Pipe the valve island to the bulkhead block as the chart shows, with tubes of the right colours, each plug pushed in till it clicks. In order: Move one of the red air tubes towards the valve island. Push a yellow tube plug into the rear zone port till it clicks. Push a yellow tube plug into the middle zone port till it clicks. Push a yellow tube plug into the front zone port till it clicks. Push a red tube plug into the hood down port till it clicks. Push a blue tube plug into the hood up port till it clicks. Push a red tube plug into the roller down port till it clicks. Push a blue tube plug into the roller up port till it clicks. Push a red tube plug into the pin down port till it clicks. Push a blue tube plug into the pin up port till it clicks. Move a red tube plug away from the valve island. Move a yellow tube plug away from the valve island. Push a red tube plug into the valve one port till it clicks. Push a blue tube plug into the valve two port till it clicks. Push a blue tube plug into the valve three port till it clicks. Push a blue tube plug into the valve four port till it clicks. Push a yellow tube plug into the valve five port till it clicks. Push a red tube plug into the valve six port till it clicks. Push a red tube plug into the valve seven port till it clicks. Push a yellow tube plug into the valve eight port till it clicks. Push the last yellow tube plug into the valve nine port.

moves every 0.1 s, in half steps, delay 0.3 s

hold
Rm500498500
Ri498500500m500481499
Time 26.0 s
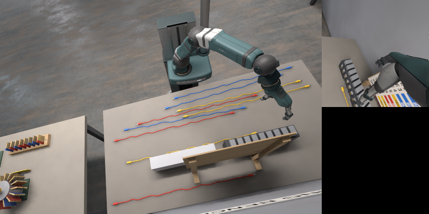C562 R589699335500600500563500422096t515488623i521606624m504606625e514669422

Ri496500500m500456485
Ri495500500m501445462
Rm502458456
Ri498500500m502482468
hold
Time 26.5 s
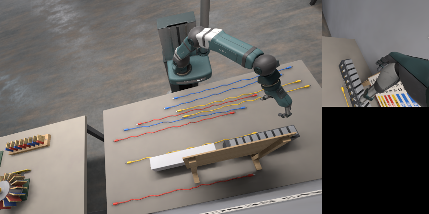C562 R589699335500600500563500422086t515488623i518605624m504573618e514669422

Rm500499494
Rm500500496
R500496500
R500486500m500500498e500488500
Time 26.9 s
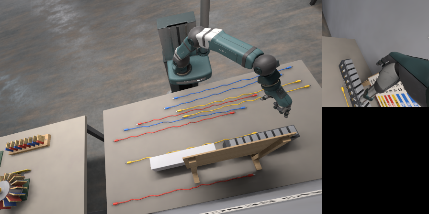C562 R589699335500600500563500422072t515488623i516605624m506544578e514669422

R500474500e500472500
R500462500e498460501
R498452501e500458500
R500446500e501460497
